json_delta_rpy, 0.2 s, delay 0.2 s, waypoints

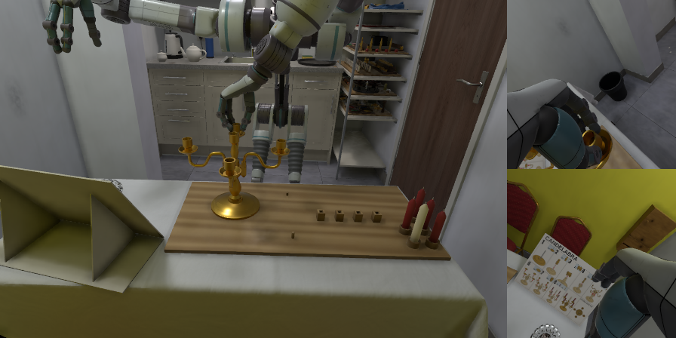R 604 -511 483, 0 0 -100, 100 0 0, 119, tips 21 -14 152, 30 130 154, 6 130 155. L 487 -102 236, 5 0 -100, 18 98 1, 17, tips 21 -40 152, 34 -77 154, 8 -77 154. Base. Camera 1419 96 565, -88 -14 -46, -16 99 1

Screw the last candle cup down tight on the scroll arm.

{"right": {"position": {"x": 0.6, "y": 2.0, "z": 0.8}, "rotation": {"roll": 0.1, "pitch": -0.2, "yaw": 0.0}, "index": {"index_x": 0.0, "index_y": -0.1, "index_z": 0.0}, "middle": {"middle_x": 0.0, "middle_y": -0.1, "middle_z": 0.0}}, "left": {"position": {"x": -0.1, "y": 1.3, "z": 0.6}, "rotation": {"roll": 1.7, "pitch": 1.3, "yaw": -41.1}, "grip": 0.02, "thumb": {"thumb_x": 2.8, "thumb_y": -23.5, "thumb_z": -8.3}, "index": {"index_x": -2.0, "index_y": 11.4, "index_z": -4.0}, "middle": {"middle_x": -0.2, "middle_y": 12.6, "middle_z": -5.2}}, "base": {"forward": -0.2, "left": 0.0, "turn_left": 0.0}}
